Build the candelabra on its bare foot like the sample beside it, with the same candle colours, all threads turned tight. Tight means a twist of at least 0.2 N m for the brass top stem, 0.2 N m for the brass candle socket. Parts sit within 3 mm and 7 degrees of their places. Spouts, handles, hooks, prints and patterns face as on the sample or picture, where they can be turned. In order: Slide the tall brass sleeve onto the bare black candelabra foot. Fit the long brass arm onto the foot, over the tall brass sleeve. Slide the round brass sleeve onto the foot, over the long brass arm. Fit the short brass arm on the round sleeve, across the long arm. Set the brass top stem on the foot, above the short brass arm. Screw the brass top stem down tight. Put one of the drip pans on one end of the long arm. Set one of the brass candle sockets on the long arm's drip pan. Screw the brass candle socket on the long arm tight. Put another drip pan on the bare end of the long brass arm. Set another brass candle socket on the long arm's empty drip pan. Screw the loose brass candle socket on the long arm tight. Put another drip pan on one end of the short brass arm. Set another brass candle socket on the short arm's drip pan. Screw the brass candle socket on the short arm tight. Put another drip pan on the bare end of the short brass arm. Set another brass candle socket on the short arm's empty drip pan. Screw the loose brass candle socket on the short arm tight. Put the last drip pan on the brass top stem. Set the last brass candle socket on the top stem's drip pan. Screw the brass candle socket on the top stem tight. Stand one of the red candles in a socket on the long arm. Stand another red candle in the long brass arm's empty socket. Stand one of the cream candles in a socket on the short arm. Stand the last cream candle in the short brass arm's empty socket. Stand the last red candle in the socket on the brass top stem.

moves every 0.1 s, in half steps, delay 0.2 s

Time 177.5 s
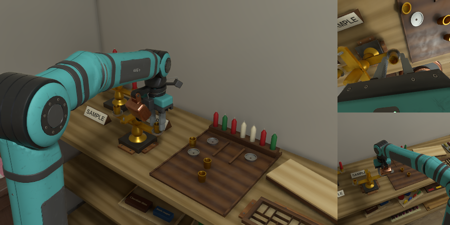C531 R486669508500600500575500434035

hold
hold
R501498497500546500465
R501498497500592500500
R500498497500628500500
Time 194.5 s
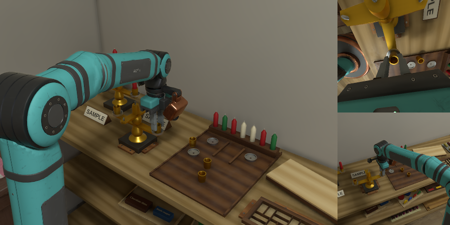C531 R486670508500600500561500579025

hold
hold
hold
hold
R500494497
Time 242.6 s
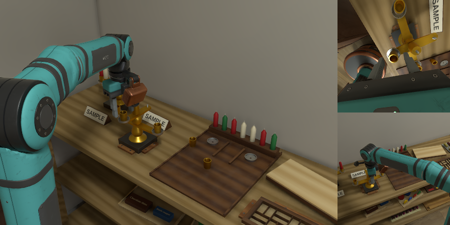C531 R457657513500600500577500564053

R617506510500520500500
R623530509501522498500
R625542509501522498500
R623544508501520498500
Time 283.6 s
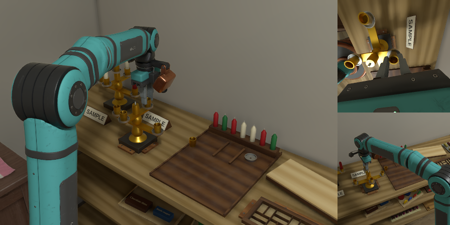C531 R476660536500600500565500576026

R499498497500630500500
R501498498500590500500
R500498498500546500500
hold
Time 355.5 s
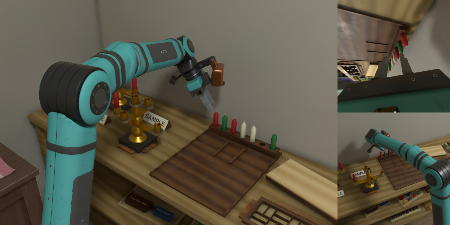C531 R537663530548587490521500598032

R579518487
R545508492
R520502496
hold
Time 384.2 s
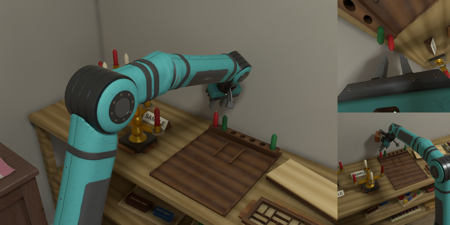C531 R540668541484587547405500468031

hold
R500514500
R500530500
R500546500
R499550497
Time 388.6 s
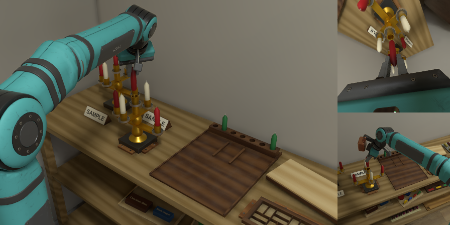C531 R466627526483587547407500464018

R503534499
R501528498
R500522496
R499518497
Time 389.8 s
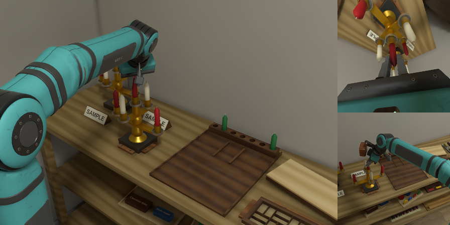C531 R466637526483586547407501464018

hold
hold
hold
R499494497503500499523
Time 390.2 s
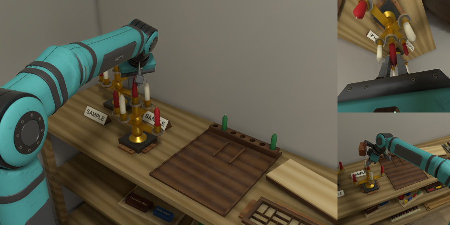C531 R466637526483587546407500464018

hold
hold
hold
hold
hold
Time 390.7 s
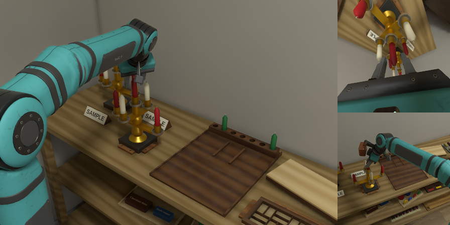C531 R466637526483587547407501464041

R501484496
R501464496
R502432490
R505406481
R507398475
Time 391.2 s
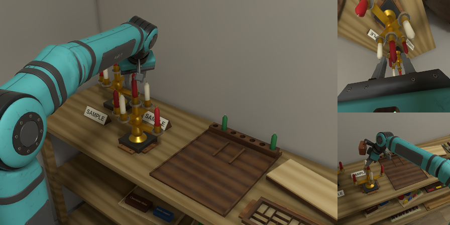C531 R466632525483587547407501464041

R508414473
R506442479
hold
R502488494
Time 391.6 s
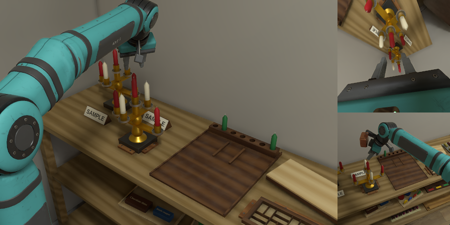C531 R467618522483587547407501464041

R501496498
hold
hold
hold
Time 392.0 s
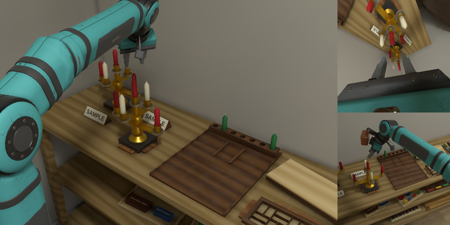C531 R468616521483587547407501464041

hold
hold
hold
hold
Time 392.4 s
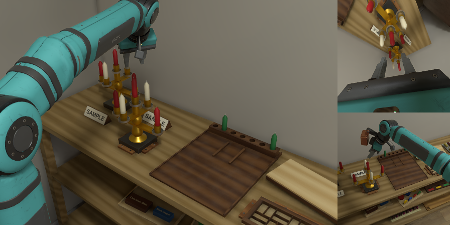C531 R468616521483587547407501464041

hold
hold
hold
hold
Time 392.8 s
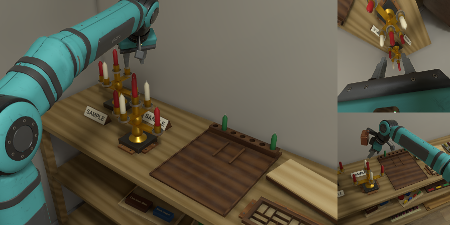C531 R468616521483587547407501464041

done
